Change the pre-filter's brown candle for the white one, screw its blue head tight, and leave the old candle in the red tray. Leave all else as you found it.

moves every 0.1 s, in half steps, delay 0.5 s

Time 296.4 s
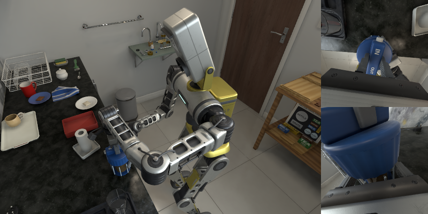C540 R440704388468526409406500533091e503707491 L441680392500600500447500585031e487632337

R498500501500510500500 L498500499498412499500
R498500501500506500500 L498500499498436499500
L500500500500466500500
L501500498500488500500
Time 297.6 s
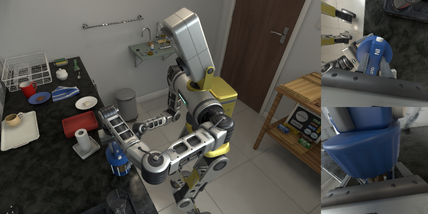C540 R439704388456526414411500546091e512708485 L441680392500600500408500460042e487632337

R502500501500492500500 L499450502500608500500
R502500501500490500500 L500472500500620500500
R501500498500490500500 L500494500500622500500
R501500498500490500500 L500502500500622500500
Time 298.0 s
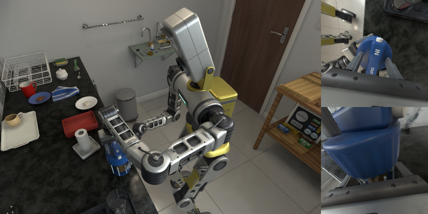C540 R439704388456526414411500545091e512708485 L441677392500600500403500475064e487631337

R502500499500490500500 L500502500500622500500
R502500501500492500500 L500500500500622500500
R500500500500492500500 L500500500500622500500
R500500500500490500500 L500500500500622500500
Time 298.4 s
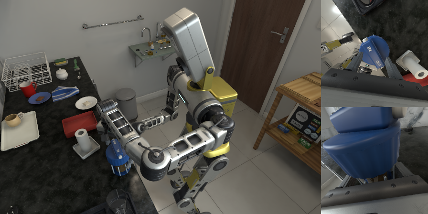C540 R439704388461526411408500540091e508708489 L441672392500600500412500548064e487628337

R501500498500490500500 L500500500500622500500
R502500499500490500500 L500500500500622500500
R502500499500490500500 L500500500500622500500
R502500501500490500500 L500500500500622500500
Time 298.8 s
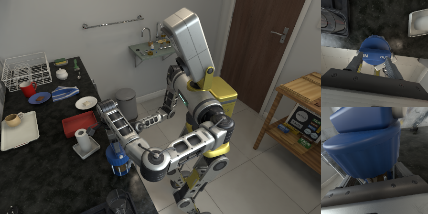C540 R440704388468526409406500533091e503707492 L441672392500600500495500600064e487629337

R500500500500492500500 L500500500500622500500
R500500500500492500500 L500500500500622500500
R502500499500490500500 L500500500500622500500
R502500499500490500500 L500500500500620500500
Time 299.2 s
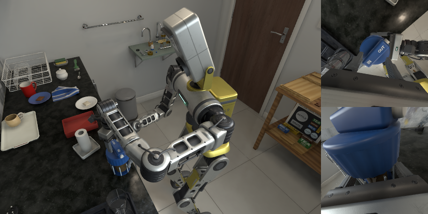C540 R440704388474526407404500527091e498706494 L441672392500600500567500574064e487630338

R500500500500490500500 L500500500500620500500
R500500500500490500500 L500500500500622500500
R500500500500492500500 L500500500500622500500
R502500501500492500500 L500500500498622499500
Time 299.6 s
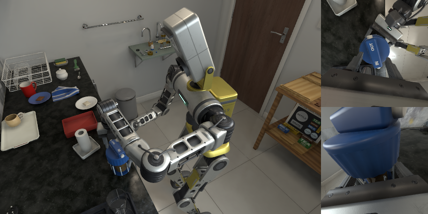C540 R440704388481526405402500519091e494704496 L441672392500600500598500482064e487631338

R502500499500490500500 L500500500498622499500
R502500499500490500500 L498500499500622500500
R502500501500490500500 L500516500500622500500
R502500501500490500500 L500546500500622500500
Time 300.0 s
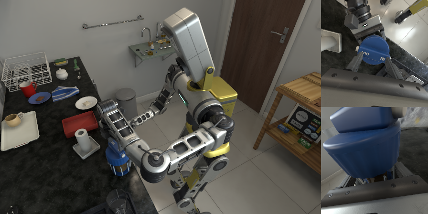C540 R441704388487525404401500513091e490703497 L441672392500600500548500412064e487631337

L500550500500594500460
L500528500500546500460
L500506500500514500460
L499502498500502500490
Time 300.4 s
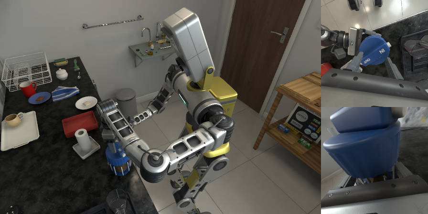C540 R441704388493525403400500507091e488702498 L441673392500600500472500404064e487632338

L499502498500480500490
R500500500502502501500 L501502498500448500490
R498500499500506500500 L501502498498418499500
R498500499500510500500 L499502498498394499500
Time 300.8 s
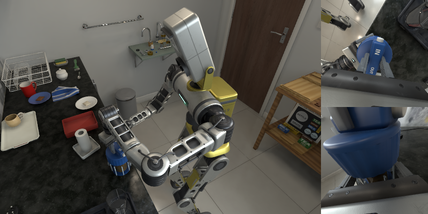C540 R441704388496525403400500504091e487701497 L441680392500600500433500425031e487636337

R496500501500512500500 L499502498500380500500
R498500501500512500500 L499502498500376500500
R497500503500512500500 L500502500500376500500
R497500503500512500500 L498502499500376500500
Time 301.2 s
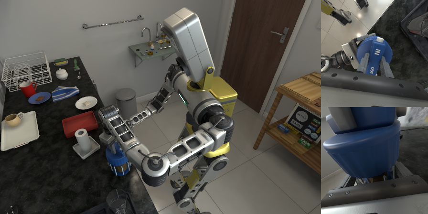C540 R441704388494525403400500506091e487701498 L441680392500600500461500408031e487636337

R497500503500512500500 L498502499500378500500
R497500503500512500500 L498502499500378500500
R497500503500512500500 L500502500500376500500
R497500503500510500500 L501502498500376500500
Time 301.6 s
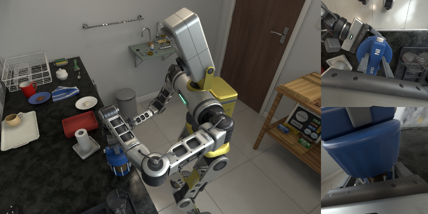C540 R441704387487525404401500514091e490703497 L441679392500600500546500411031e487636337

R497500503500510500500 L501502498500376500500
R497500503500512500500e519508493 L499502498500376500500
R497500503500512500500 L499502498500378500500e501494498
R497500503500512500500 L498502499500378500500
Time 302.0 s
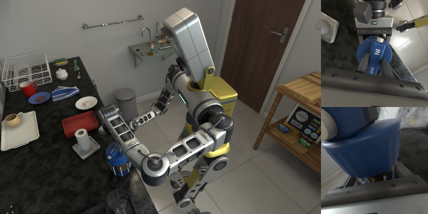C540 R440704387479525406402500522091e494704496 L441679392500600500598500479031e487636338

R495500503500512500500 L498502499500376500500
R497500503500512500500 L498502499500376500500
R497500503500512500500 L500502500500378500500
R498500501500512500500 L501502498500378500500
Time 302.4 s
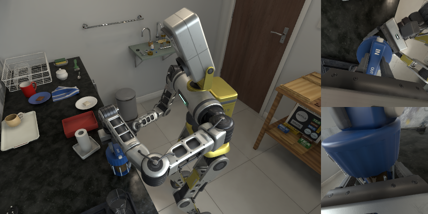C540 R440704388471526408404500530091e498706495 L441679392500600500570500571031e487636338

R498500501500512500500 L501502498500378500500
R498500501500512500500 L501502498500378500500
R498500501500510500500 L500502500500378500500
R498500501500510500500 L498502499500378500500
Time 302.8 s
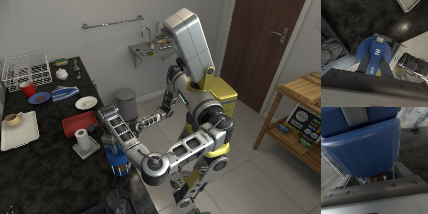C540 R440704388465526410407500536091e504708491 L441679392500600500500500600031e487636338

R498500501500512500500 L498502499500378500500
R498500501500512500500e523502486 L500502500500378500500
R499500502500510500500 L500502500500392500500
R499500502500508500500e507500498 L500502500500418500500
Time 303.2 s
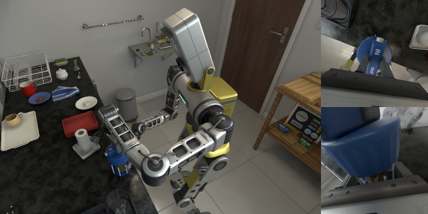C540 R440704388458526413410500543091e509709488 L441679392500600500422500563031e487636337

Re502500501 L500502500500450500500
L498502499500478500500
hold
hold
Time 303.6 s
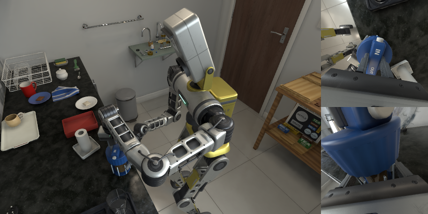C540 R439704388451526416414500550091e514709485 L441679392500600500402500483031e487637337

L498502499500498500533
hold
hold
hold
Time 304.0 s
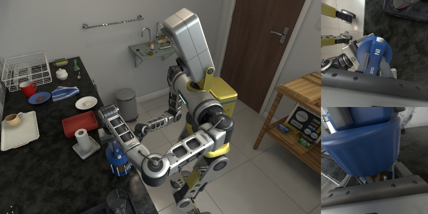C540 R439704388450526417414500552091e514709485 L441679392500600500408500461031e487637337

L502494501500508500500
Re500498500 L500470500500550500500e500472500
L500448500500596500500e499452502
L500458500500616500500
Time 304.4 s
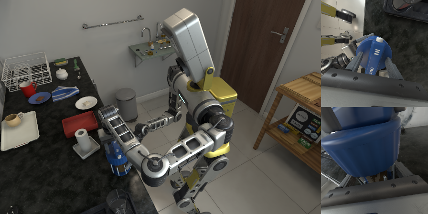C540 R439704388450526417415500552091e514709485 L441679392500600500408500460064e487637337

L500484500500620500500
L500498500500622500500
L500502500499622502500
L500500500499622502500
